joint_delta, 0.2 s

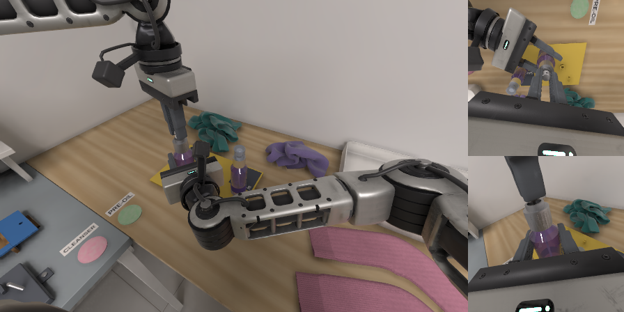R joints 74 -4 -104 105 -12 -71 -85, 402 220 1001, 75 64 -15, 65 -76 0, 43. L joints 123 51 -105 111 -68 93 28, 391 210 1081, 0 0 -100, 50 87 0, 14. Torso joints 410. Base. Head 15 42. Camera 121 21 1290, 72 19 -67, 25 -97 0

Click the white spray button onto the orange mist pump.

R500500501500499500500490 L494502497504494494502496 B500500500 E500499
